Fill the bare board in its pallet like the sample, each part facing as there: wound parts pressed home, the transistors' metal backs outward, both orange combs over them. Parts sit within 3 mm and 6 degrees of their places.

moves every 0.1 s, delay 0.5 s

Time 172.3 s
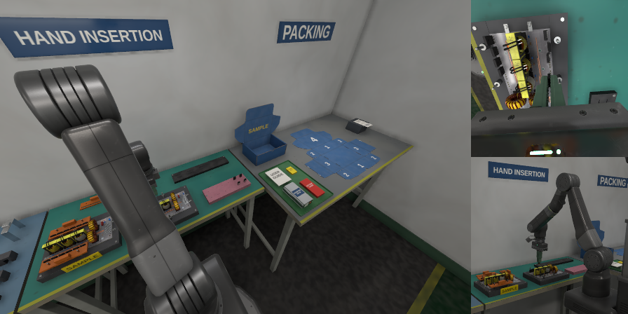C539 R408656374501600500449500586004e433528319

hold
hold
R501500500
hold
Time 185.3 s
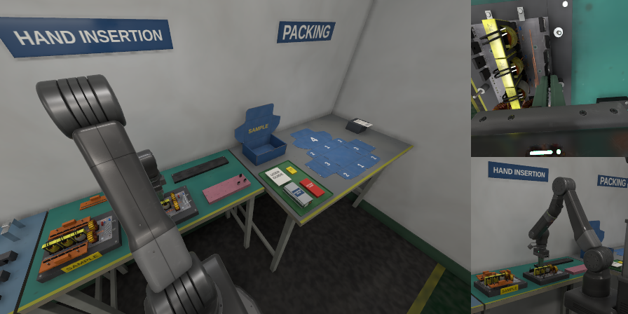C539 R412664376500600500449500586007e432531325

R503481500
R506474501
R517472504
R533475509
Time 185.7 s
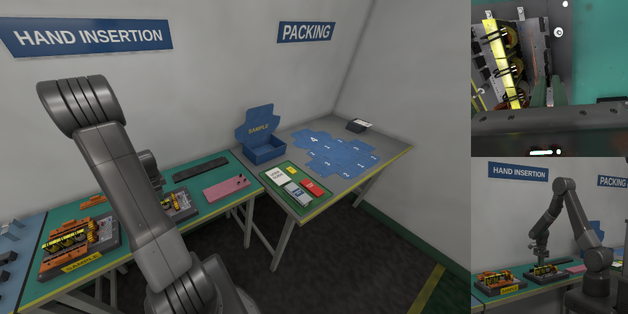C539 R412664376500600500449500586009e432531325

R545482513500500500504
R550489514
R552495514
R552498514
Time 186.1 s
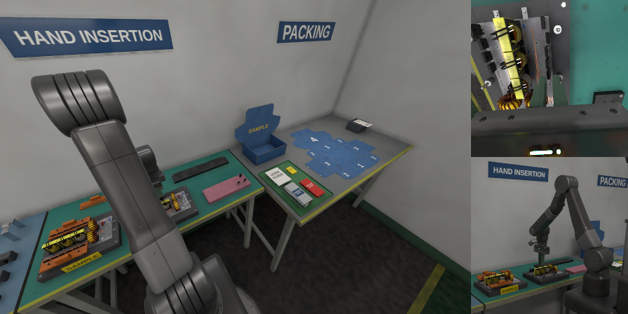C539 R414656377500600500449500586009e438526320

R551500514
R551501514
R552502514
R552503514
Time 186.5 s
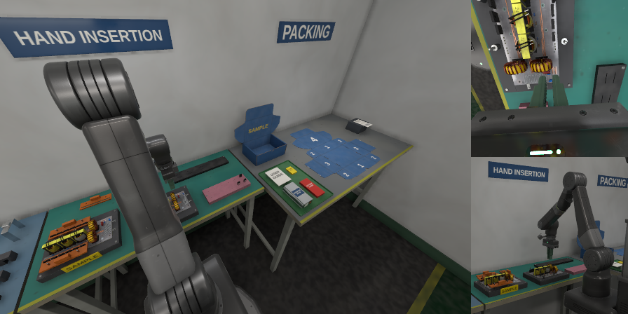C539 R433649382499600500449500586010e449523320

R551503515
R551503514
R551504514
R550506514
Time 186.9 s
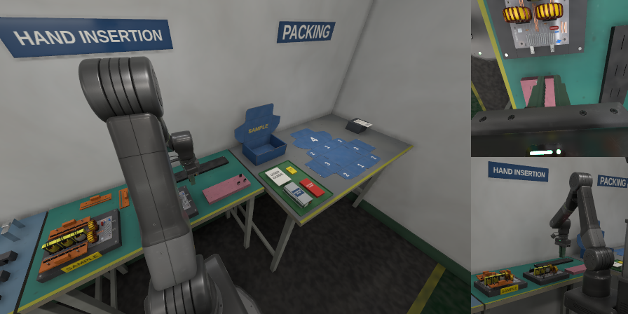C539 R456649388499600500449500586013e458524325

R549508514
R548510513
R541514511
R530517508
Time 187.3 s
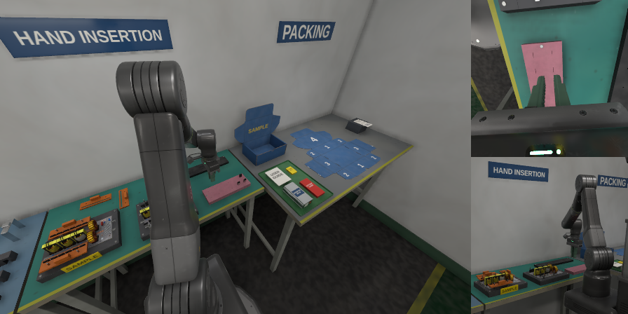C539 R478651395499600500449500586013e468527332

R517516504
R507512501
R501508499
hold
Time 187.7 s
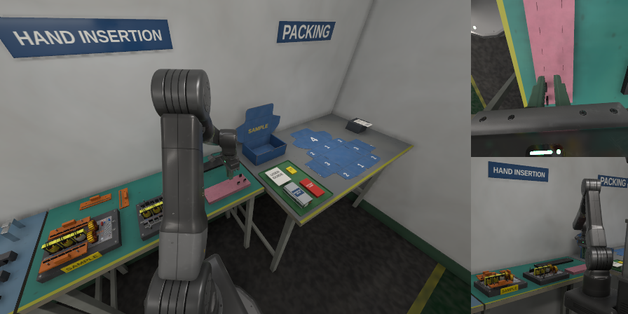C539 R499655401499600500449500586013e478532340

hold
hold
hold
hold
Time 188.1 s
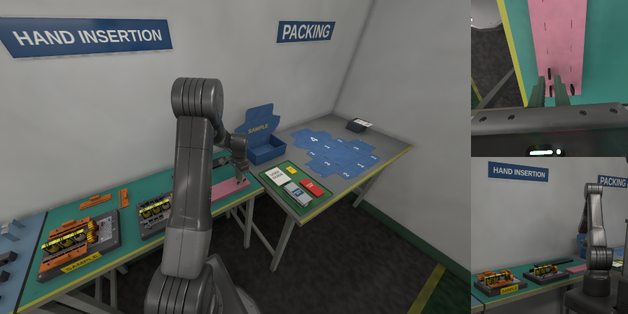C539 R506662403500600500449500586013e480536344

R499499498
hold
R499499499
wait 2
R500503499
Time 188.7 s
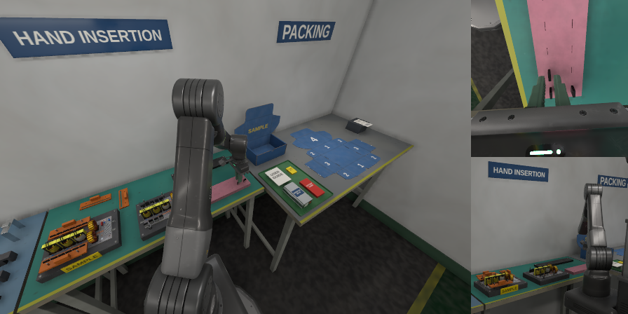C539 R506662403500600500449500586013e480536344

R500508499
R500509499
R500507499
R500505499
R499504499
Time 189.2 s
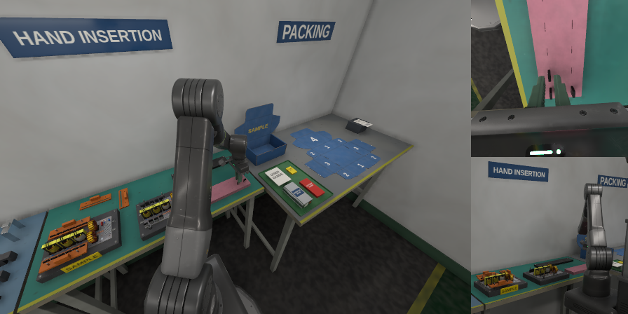C539 R506663403500600500449500586013e480536345

hold
R500500499
R500499499500500500487
hold
